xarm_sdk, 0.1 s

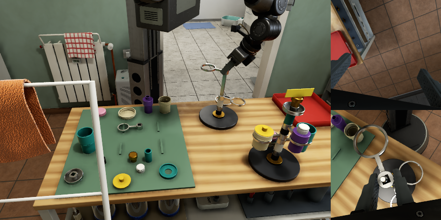R 429 -253 239, -53 9 -84, 17 98 0, 24. L 563 264 392, 0 0 -100, 0 100 0, 110. Base. Camera 636 -1102 647, -40 71 -58, 87 49 0
right.set_servo_cartesian([428.7, -252.6, 239.5, -179.8, -32.4, 169.9])
right.set_gripper_position(187)
left.set_servo_cartesian([562.9, 263.8, 392.5, 180.0, 0.0, -180.0])
left.set_gripper_position(850)
base.move(0.0, 0.0, 0.0)

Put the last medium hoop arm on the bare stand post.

right.set_servo_cartesian([428.9, -252.6, 201.3, -179.8, -32.4, 169.9])
right.set_gripper_position(0)
left.set_servo_cartesian([562.9, 263.7, 392.6, 180.0, -0.1, -179.9])
